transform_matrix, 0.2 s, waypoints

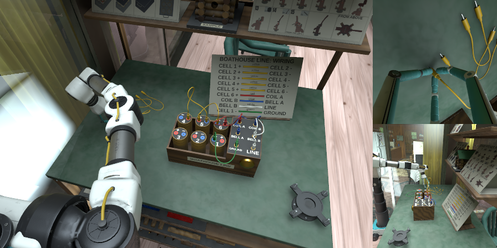R 636 109 34, 23 -31 -92, 48 -78 39, 10, tips 0 -13 199, 10 4 200, -9 5 200. Base. Camera -65 -389 992, 60 14 -78, 19 -98 -3
matrix: 0.843 0.485 0.232 0.636 0.537 -0.783 -0.313 0.109 0.030 0.389 -0.921 0.034; gripper: 0.010; thumb: 0.000 -0.013 0.199; index: 0.010 0.004 0.200; middle: -0.009 0.005 0.200
base: 0.000 0.000 0.000

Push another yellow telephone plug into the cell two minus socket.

matrix: 0.818 0.496 0.292 0.636 0.575 -0.706 -0.413 0.113 0.002 0.505 -0.863 0.032; gripper: 0.000; thumb: 0.000 -0.007 0.197; index: -0.002 0.000 0.196; middle: 0.003 0.000 0.196
